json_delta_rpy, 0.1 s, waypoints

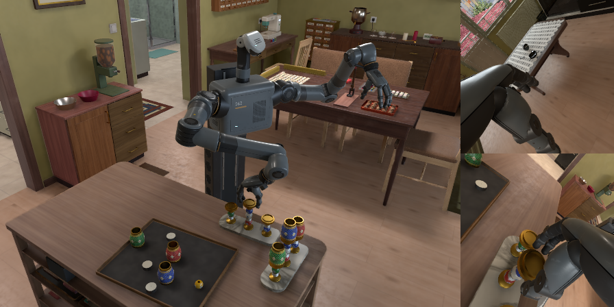R 466 -204 147, 0 0 -100, -91 -41 0, 59, tips 16 9 123, 27 84 125, 6 84 124, -13 40 67. L 423 462 449, 0 0 -100, -100 0 0, 96, tips 17 13 122, 29 -106 123, 6 -107 125, -18 -107 121. Camera 1441 -857 1020, -76 43 -49, 49 87 2

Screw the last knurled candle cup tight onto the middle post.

{"right": {"position": {"x": 0.1, "y": -0.1, "z": 0.6}, "rotation": {"roll": 0.0, "pitch": 0.0, "yaw": -2.6}, "grip": 0.54, "thumb": {"thumb_x": 0.0, "thumb_y": 5.0, "thumb_z": 0.0}, "index": {"index_x": 0.0, "index_y": -4.0, "index_z": -1.0}, "middle": {"middle_x": 0.0, "middle_y": -5.0, "middle_z": 0.0}, "ring": {"ring_x": -0.1, "ring_y": 0.0, "ring_z": -0.7}}, "left": {"position": {"x": 0.4, "y": 0.2, "z": 0.2}, "rotation": {"roll": 0.0, "pitch": 0.0, "yaw": 0.2}}}
